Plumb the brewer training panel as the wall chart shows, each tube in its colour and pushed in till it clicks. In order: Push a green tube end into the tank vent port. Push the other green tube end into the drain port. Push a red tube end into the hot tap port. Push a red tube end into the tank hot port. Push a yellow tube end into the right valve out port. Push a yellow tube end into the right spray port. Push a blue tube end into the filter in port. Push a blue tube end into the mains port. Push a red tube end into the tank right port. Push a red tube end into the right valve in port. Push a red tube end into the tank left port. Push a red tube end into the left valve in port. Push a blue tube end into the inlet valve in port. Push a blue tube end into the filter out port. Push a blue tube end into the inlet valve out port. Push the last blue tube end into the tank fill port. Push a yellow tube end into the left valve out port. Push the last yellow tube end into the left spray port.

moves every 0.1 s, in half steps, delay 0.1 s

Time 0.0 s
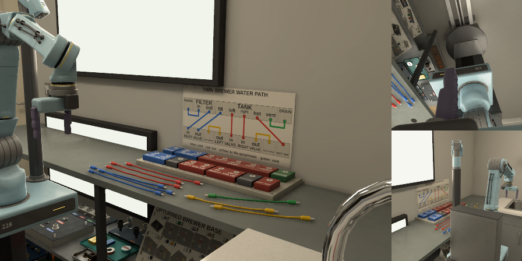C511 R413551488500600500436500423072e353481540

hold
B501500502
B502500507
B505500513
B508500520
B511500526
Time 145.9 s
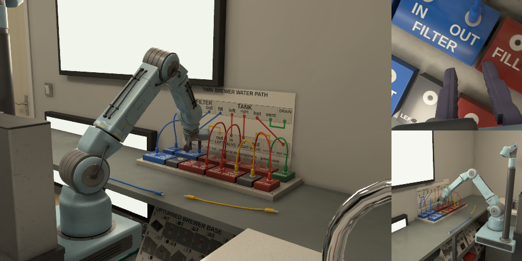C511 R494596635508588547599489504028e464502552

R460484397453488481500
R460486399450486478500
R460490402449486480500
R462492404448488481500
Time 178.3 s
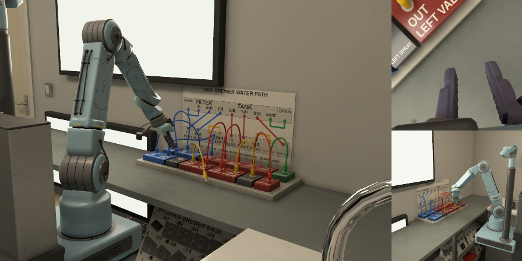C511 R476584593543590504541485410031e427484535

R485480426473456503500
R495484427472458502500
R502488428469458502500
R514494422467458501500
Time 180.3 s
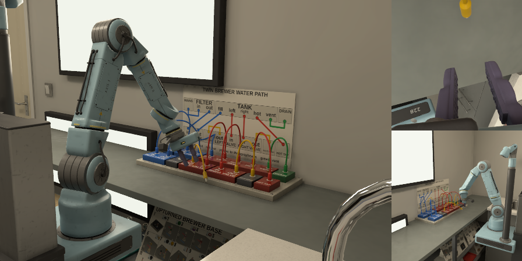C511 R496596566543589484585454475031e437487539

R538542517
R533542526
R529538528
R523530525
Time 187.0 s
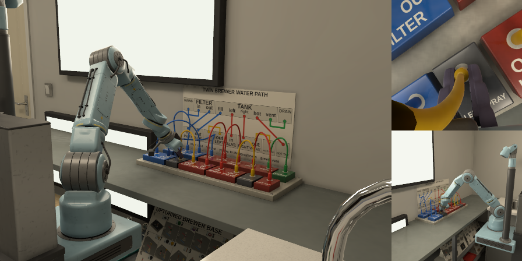C511 R484604633551582528548500412019e422506573

hold
R497496497500500500540
R484478491500500500540
R468456483500498503535
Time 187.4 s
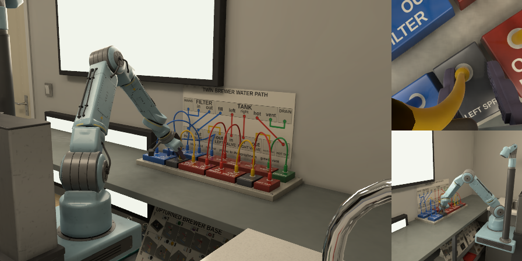C511 R484604633551582528548500412043e421504572

R453434465498496509500
R448422450494494513500
R451414437491490516500
R457416431491488516500
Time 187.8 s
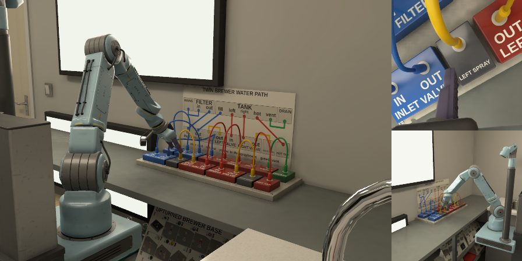C511 R474589625544585527551501414072e424491552

R463418426491488516500
R467420422491486516500
R470422419491484516500
R473422416492484512500
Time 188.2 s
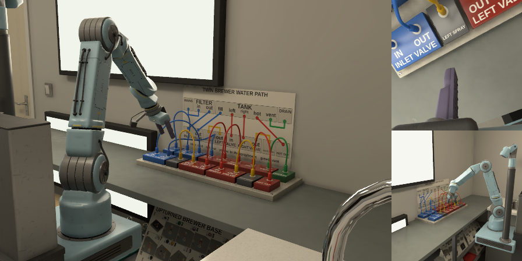C511 R466571608531592525559503419072e425482526

R471424417493484508500
R471424417495484506500
R471424414495484503500
R470426416494484500500
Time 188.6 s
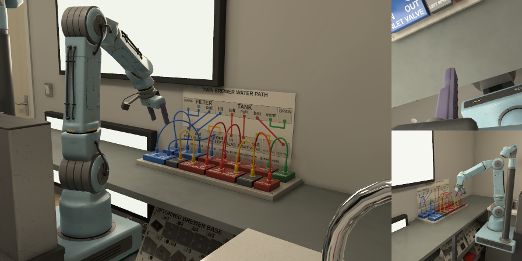C511 R459554590523594525568503427072e420480502

R469426420494486498500
R466424420495488496500
R465432427497490495500
R467438437497492495500
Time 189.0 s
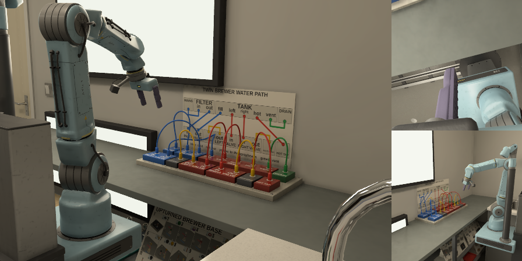C511 R452538573523594524575499433072e415483481

R474454454497494497500
R482470472498496499500
R492486488
hold
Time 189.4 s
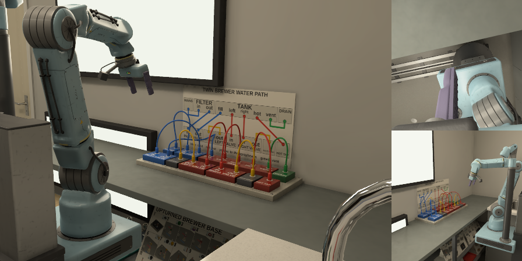C511 R447530564524594524577497436072e413485473

R500500500
Re507500498
hold
hold
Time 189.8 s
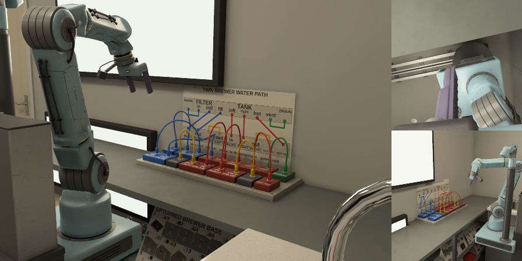C511 R447529563524594524577497436072e414485472

hold
hold
hold
hold
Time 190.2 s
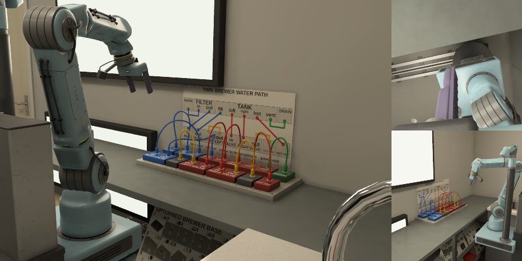C511 R447530563524594524577497436072e414485473

hold
hold
hold
hold
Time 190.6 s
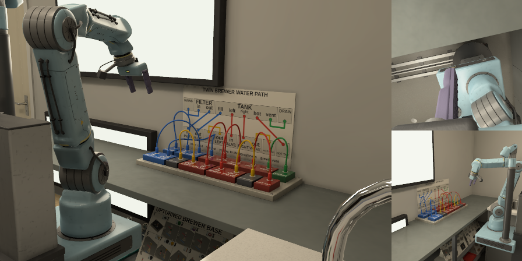C511 R447530563524594524577497436072e414485473

done
